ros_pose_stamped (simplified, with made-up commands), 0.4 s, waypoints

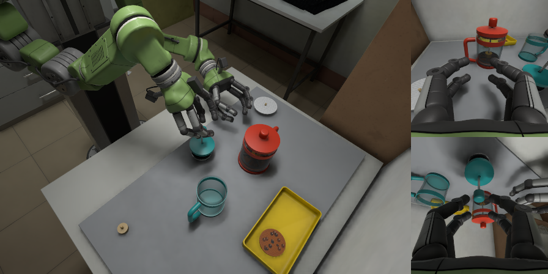R 581 7 145, 46 27 -85, -52 85 -1, 34, tips 18 -25 146, 18 25 146, -18 25 146, -18 -25 146. L 581 151 86, 95 -21 -24, -21 -98 0, 36, tips 18 26 146, 18 -26 146, -18 -25 146, -18 26 146. Base. Camera 825 -265 600, -39 44 -81, 71 70 4
right_pose: {position: {x: 0.5811, y: 0.0073, z: 0.1454}, orientation: {x: -0.261, y: 0.925, z: 0.072, w: 0.266}}
right_gripper: {position: 0.0335}
right_thumb: {thumb_x: 0.0184, thumb_y: -0.0246, thumb_z: 0.1465}
right_index: {index_x: 0.0184, index_y: 0.0249, index_z: 0.1460}
right_middle: {middle_x: -0.0184, middle_y: 0.0249, middle_z: 0.1461}
right_ring: {ring_x: -0.0184, ring_y: -0.0248, ring_z: 0.1464}
left_pose: {position: {x: 0.5813, y: 0.1507, z: 0.0859}, orientation: {x: 0.783, y: -0.083, z: 0.612, w: 0.068}}
left_gripper: {position: 0.0358}
left_thumb: {thumb_x: 0.0184, thumb_y: 0.0260, thumb_z: 0.1464}
left_index: {index_x: 0.0184, index_y: -0.0258, index_z: 0.1464}
left_middle: {middle_x: -0.0184, middle_y: -0.0253, middle_z: 0.1464}
left_ring: {ring_x: -0.0184, ring_y: 0.0260, ring_z: 0.1464}
base: {forward: 0.0000, left: 0.0000, turn_left: 0.000}

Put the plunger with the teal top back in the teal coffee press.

right_pose: {position: {x: 0.5840, y: 0.0090, z: 0.1405}, orientation: {x: -0.260, y: 0.925, z: 0.075, w: 0.267}}
right_gripper: {position: 0.0187}
right_thumb: {thumb_x: 0.0184, thumb_y: -0.0196, thumb_z: 0.1455}
right_index: {index_x: 0.0184, index_y: 0.0184, index_z: 0.1450}
right_middle: {middle_x: -0.0184, middle_y: 0.0184, middle_z: 0.1451}
right_ring: {ring_x: -0.0184, ring_y: -0.0183, ring_z: 0.1449}
left_pose: {position: {x: 0.5812, y: 0.1505, z: 0.0860}, orientation: {x: 0.783, y: -0.083, z: 0.612, w: 0.068}}
left_thumb: {thumb_x: 0.0184, thumb_y: 0.0252, thumb_z: 0.1463}
left_index: {index_x: 0.0184, index_y: -0.0250, index_z: 0.1463}
left_middle: {middle_x: -0.0184, middle_y: -0.0254, middle_z: 0.1461}
left_ring: {ring_x: -0.0184, ring_y: 0.0261, ring_z: 0.1463}
base: {forward: 0.0001, left: 0.0000, turn_left: 0.000}
